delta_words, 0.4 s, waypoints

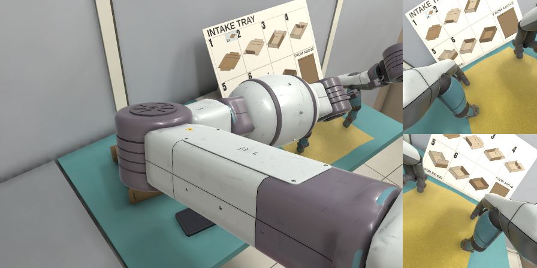R 409 690 902, -8 100 -6, -57 0 82, 43, tips 21 14 153, 21 102 155, 8 54 93. L 245 689 789, 8 99 6, 58 0 -82, 43, tips 22 -14 153, 22 -101 155, 8 -54 92. Base. Camera 710, 0 65 76, 100 1 0

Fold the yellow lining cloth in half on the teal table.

R right 1 down 5 away 1 tipaway 0 close 19t500505500i500493500m500500500 L down 6 tipnear 1 close 35t502475497i502523497m500501493 B500500500
